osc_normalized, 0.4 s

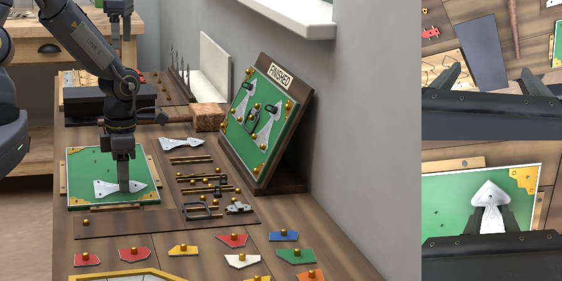R 453 -55 19, 0 0 -100, 33 -95 0, 34. L 330 450 228, 0 0 -100, 0 -100 0, 110. Base. Camera 808 -1399 590, -12 94 -32, 99 13 1

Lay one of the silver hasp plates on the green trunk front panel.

[0.001, 0.000, 0.021, 0.000, 0.000, 0.000, 0.15, 0.000, 0.000, 0.000, 0.000, 0.000, 0.000, -1.00, 0.000, 0.000, 0.000]
